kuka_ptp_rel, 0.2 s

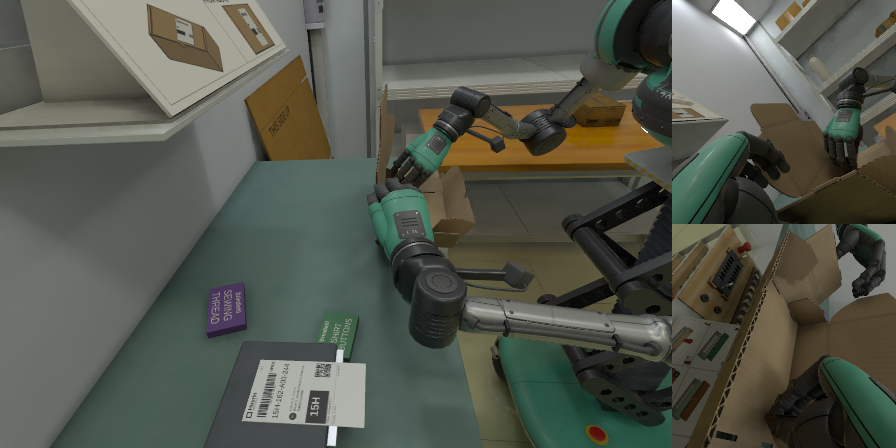R joints 29 24 -28 118 26 -70 -39, 537 -84 825, 52 -21 -83, 38 92 1, 0, tips 13 39 124, 22 52 126, 5 50 124, -12 50 119, -27 48 109. L joints 45 38 -24 71 134 -74 -85, 567 162 896, 13 -79 -59, -11 58 -80, 52, tips 15 -13 125, 21 -80 125, 4 -80 125, -14 -78 122, -25 -80 109. Torso joints 194. Base. Camera 604 647 1201, 11 -84 -54, -99 -9 -7

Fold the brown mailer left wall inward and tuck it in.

L: PTP_REL {A1 -1.93, A2 1.05, A3 0.78, A4 2.48, A5 0.57, A6 0.31, A7 0.52}
L: GRIP(51.3)
L: SET_ring({ring_x 1.0, ring_y -1.6, ring_z 0.0})
L: SET_little({little_x -0.1, little_y -0.3, little_z 0.1})
